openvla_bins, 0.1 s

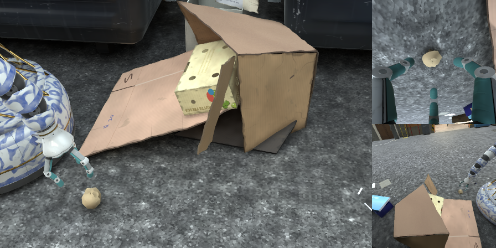R -319 138 1322, 34 76 55, 79 -55 28, 89, tips 0 -53 147, 46 26 146, -46 26 146. Camera 1034, -3 -79 -62

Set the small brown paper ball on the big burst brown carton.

131 134 132 123 126 125 160 128 128 128 128 128 128 128 128 128
